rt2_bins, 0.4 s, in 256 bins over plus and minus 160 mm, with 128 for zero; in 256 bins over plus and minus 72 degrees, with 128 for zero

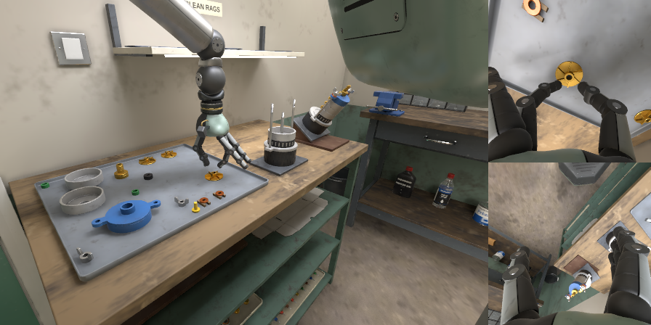R 449 -183 362, 0 0 -100, 0 100 0, 126, tips 0 -75 145, 23 74 147, 0 74 147, -23 74 147. L 509 295 53, -1 1 -100, 28 96 0, 25, tips 0 22 145, 23 -102 129, 0 -20 146, -23 -101 131. Base. Camera -153 219 343, 92 -2 -40, -2 -100 2

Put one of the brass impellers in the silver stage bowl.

0 128 128 128 128 128 128 0 128 128 128 128 128 128 128 128 128 128 128 128 127 127 107 128 128 134 206 128 128 128 128 128 128 128 128 128 128 128 128 128 128 128
